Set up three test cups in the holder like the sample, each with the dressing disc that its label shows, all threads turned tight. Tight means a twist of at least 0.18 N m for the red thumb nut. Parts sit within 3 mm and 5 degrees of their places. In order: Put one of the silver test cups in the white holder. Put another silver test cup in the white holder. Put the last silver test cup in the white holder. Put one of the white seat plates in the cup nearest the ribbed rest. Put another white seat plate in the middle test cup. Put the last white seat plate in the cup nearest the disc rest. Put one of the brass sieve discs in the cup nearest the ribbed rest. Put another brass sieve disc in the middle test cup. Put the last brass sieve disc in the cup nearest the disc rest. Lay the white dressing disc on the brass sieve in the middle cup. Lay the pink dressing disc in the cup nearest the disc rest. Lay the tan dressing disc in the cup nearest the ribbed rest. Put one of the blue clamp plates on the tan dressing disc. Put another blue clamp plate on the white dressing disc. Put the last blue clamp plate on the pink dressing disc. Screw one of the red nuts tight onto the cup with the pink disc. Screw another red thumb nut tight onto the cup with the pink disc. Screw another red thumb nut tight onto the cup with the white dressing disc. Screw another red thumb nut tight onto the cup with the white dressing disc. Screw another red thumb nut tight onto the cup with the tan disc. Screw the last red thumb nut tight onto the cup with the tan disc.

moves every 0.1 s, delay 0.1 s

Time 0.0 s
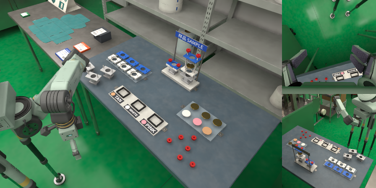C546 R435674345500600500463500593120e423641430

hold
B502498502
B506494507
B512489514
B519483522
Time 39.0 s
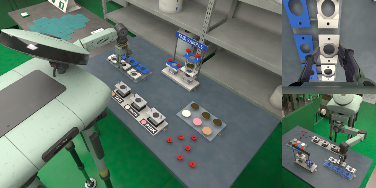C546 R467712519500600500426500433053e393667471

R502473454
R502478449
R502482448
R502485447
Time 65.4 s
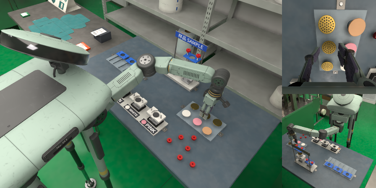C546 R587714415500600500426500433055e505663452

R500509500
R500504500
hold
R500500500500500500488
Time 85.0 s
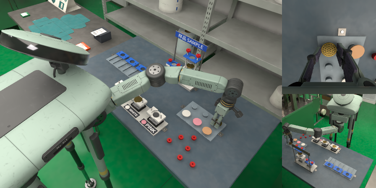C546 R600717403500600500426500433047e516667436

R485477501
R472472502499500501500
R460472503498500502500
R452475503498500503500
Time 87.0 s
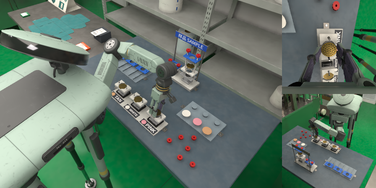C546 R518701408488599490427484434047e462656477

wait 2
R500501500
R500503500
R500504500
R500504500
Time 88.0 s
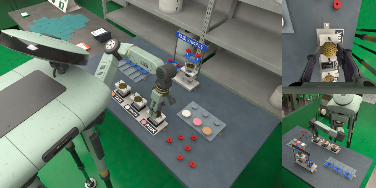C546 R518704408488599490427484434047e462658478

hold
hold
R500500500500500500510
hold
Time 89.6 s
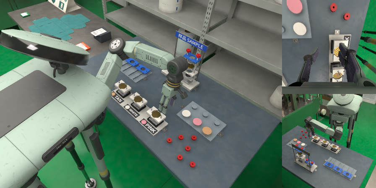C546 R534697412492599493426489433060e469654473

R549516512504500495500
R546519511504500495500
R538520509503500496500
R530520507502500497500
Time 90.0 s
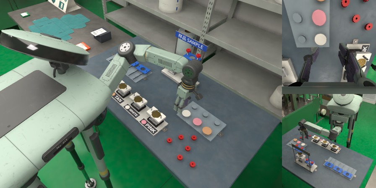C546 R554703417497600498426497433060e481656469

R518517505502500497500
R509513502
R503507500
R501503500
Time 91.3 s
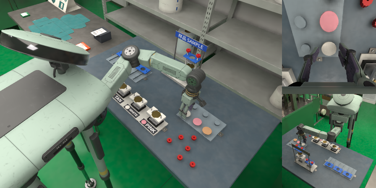C546 R560716418500600500426500433060e485662469

hold
R500500500
R500500500500500500484
hold
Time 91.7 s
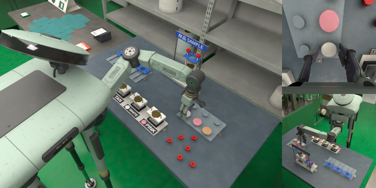C546 R560718418500600500426500433060e485662469

hold
hold
hold
hold
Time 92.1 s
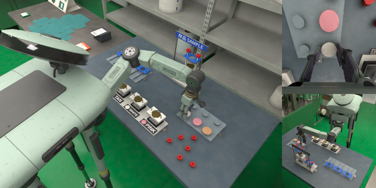C546 R560718418500600500426500433047e485663469

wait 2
R500493500
R497486501
R486477503499500501500
R474471506
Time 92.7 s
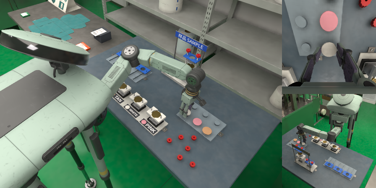C546 R559714419500600500426500433047e485661469

R464469509499500501500
R457472511499500502500
R452476512498500503500
R449479512498500503500
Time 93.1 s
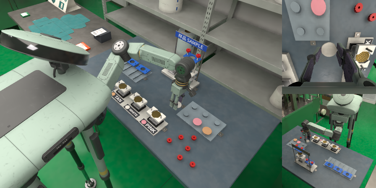C546 R543701422499600498426498433047e473656473

R448483512498500503500
R449486513498500503500
R449489513498500503500
R447492513498500504500
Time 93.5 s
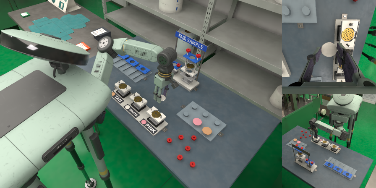C546 R522694428497600496426495433047e453655478

R447497513498500504500
R449504513498500503500e448508502
R458513510e451503497
R470519507499500502500e464507498
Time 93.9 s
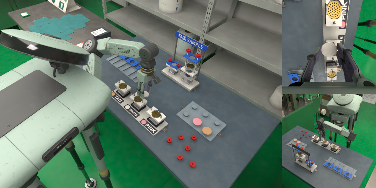C546 R500694433493600493426491433047e432658481

R484519504e482510500
R494515502
R499508500
hold
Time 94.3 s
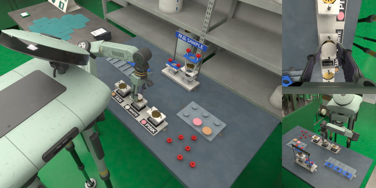C546 R494701434492599493426489433047e422662481

R500500500
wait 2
R500501500
R500502500
R500503500
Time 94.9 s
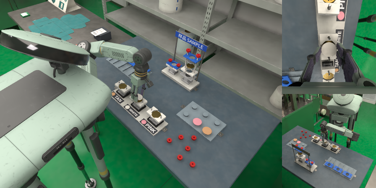C546 R494702434492599493426489433047e422662481

R500505500
R500506500500499500500
R500505500
R500504500
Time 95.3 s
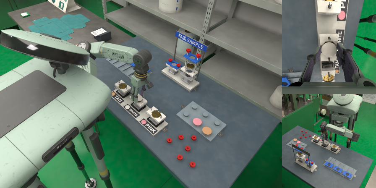C546 R494704434492599493427489433047e422663481

R500503500
hold
R500500500500500500510
R500500500500500500509
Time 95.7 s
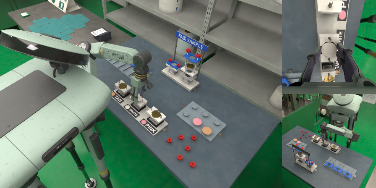C546 R494705434492599493427489433047e421663481

hold
hold
hold
hold
R501493500
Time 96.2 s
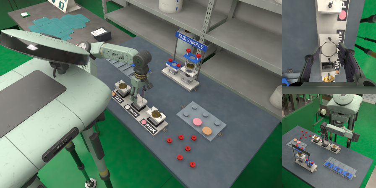C546 R494705434492599493427489433056e421663481

R503487499
R514483495
R527482490501500499504
R540486485
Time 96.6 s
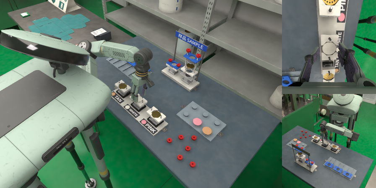C546 R496700434492599493427489433056e424660481

R547492482501500499500
R551498480501500498500
R551501480502501498500
R552502481502500497500e557503492
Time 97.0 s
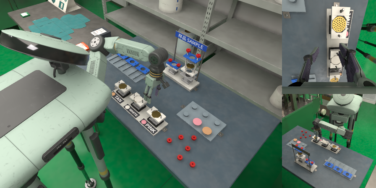C546 R515696426493600494427491433060e445652478

R550504481e555510492
R550507481501500498500
R551508481502500498500
R551509481502500497500
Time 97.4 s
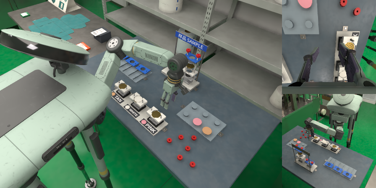C546 R537697418495600496426494433060e469653473

R550511481
R550514481501500497500
R548516482501500497500
R540516485
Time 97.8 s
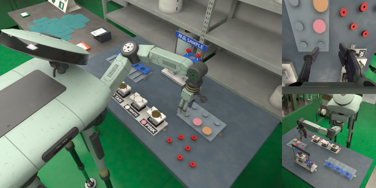C546 R558702410497600498426497432060e488653463

R532517489501501498500
R521515493
R511513496
R504507499
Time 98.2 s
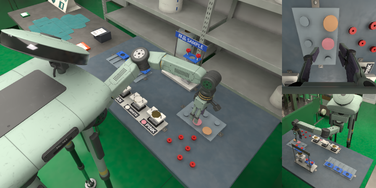C546 R572708405499600500426499433060e499657455

hold
hold
R499504501
R499509501
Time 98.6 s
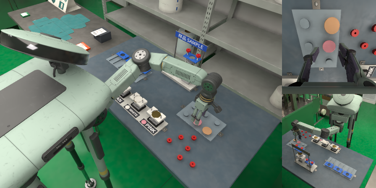C546 R573710404500600500426499433060e499658455

R499514501
R499516501
R500513500
R500509500
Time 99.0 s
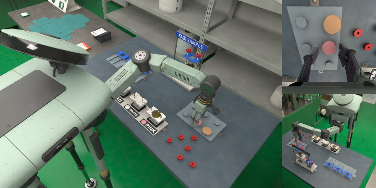C546 R573715405500600500426500433060e499660457

R500504499
R500502500
hold
R500500500500500500484
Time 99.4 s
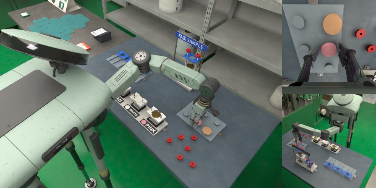C546 R573718404500600500426500433060e500661457

hold
hold
hold
hold
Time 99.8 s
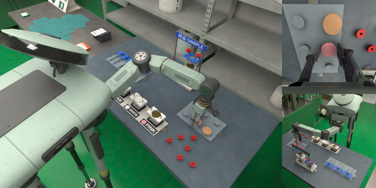C546 R573718404500600500426500433047e500661457

hold
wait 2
R499493500
R496486501
R486477501
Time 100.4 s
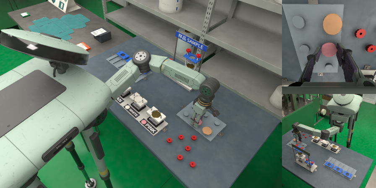C546 R573717404500600500426500433047e499661457

R475471502499500501500
R464468503499500502500
R457471503498500503500
R453475503498499503500
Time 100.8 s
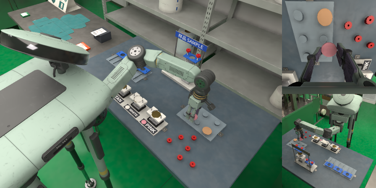C546 R563705405499600499426499433047e492655460

R450478504498500503500
R449482503498500503500
R447485503498500504500
R447491504498500504500
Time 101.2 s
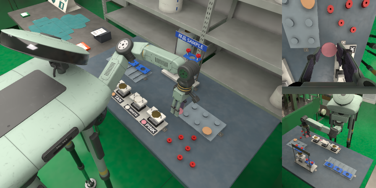C546 R542696406497600496426495433047e477650468

R449499504497500504500
R458511503
R470519502
R484520500499500502500
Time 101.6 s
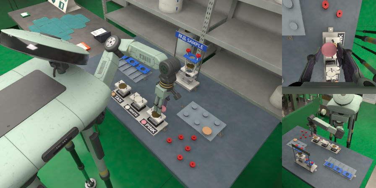C546 R522695408493600493426490433047e463651474

R495514500
R499508500
hold
R500500500
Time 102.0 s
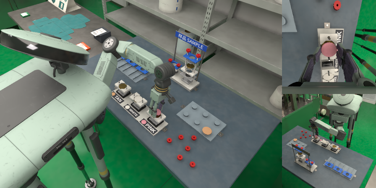C546 R518701408491599492427488433047e460654477

hold
hold
R500501500
R500502500
R500503500
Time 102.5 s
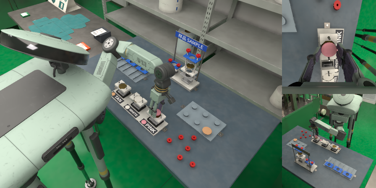C546 R518702408492599492427489433047e460654477

R500504500
R500505500
R500506500
R500504500
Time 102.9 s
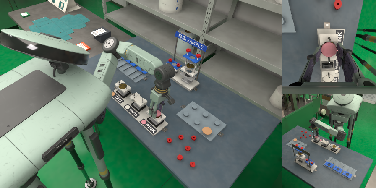C546 R518704408491599492427489433047e460655477

R500503500
hold
R500500500500500500510
R500500500500500500509
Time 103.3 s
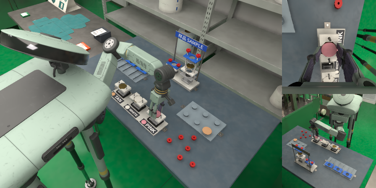C546 R518705408492599492427489433047e461655477

hold
hold
hold
hold
R500494500
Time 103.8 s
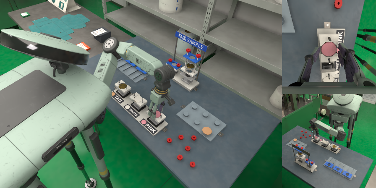C546 R518705408492599492427489433056e460655477

R502488500
R512483497
R524482493501500499504
R537487489
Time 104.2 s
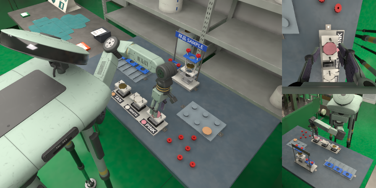C546 R521699407492599492427489433056e462653476

R545494488502500498500e539496481
R550499487502500498500e547510482
R551503486502500497500e547514481
R550507486
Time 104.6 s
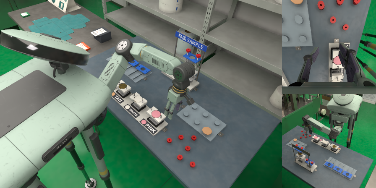C546 R540697402494600495426492433060e478652468

R549508486502500497500
R549510486502500497500
R549512487502500497500
R548514487502500497500
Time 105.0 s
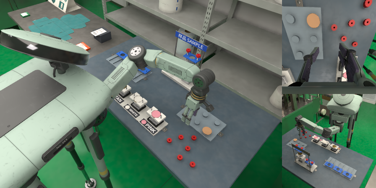C546 R561700396496600497426495433060e495655458

R546515488
R539516490501500497500
R531516492
R520514494501500498500
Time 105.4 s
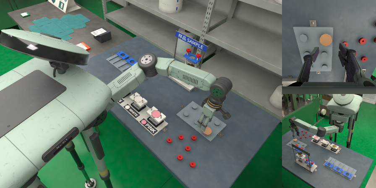C546 R579706391499600499426498433060e507658446

R511511497
R504506500
hold
R500501500
